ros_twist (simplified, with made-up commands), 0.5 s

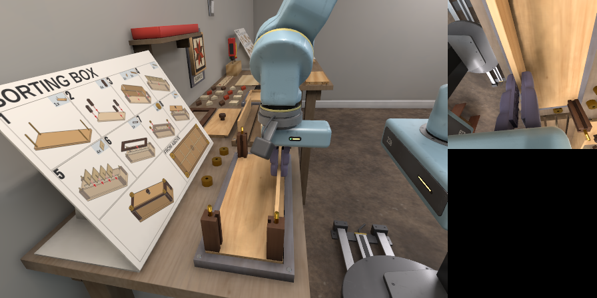R 448 190 58, 0 0 -100, 100 0 0, 5. Base. Camera 443 574 297, 23 -86 -46, -97 -22 -7

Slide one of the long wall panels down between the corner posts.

twist: {linear: {x: 0.000, y: 0.000, z: -0.001}, angular: {x: 0.00, y: 0.00, z: 0.00}}
gripper: {position: 0.020}
cmd_vel: {linear: {x: 0.000, y: 0.000}, angular: {z: 0.000}}
